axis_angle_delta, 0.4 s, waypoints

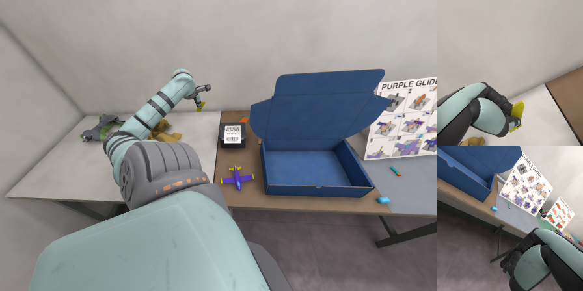R 454 -176 951, -1 0 -100, 86 50 -1, 0, tips 18 36 68, 15 37 104, 5 37 62. L 222 707 966, 18 -2 -98, -17 -98 -1, 0, tips 12 -34 103, 18 -43 105, 4 -44 105. Base. Head 66 46. Camera 78 74 1386, 21 64 -74, 91 -41 -10

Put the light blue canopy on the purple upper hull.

right position: 0.0 0.0 0.0; rotation: 0.87 -0.48 0.07 0.1; gripper: 0.1; thumb: 0.0 0.0 0.0; index: 0.0 0.2 0.0; middle: 0.0 0.0 0.0
left position: 0.1 0.0 0.0; rotation: 0.02 0.98 0.19 0.1; thumb: 0.7 -3.7 -2.7; index: -0.3 2.9 -1.9; middle: 0.1 1.6 -1.0
base: 5.3 -4.3 14.3
head: -0.1 0.0
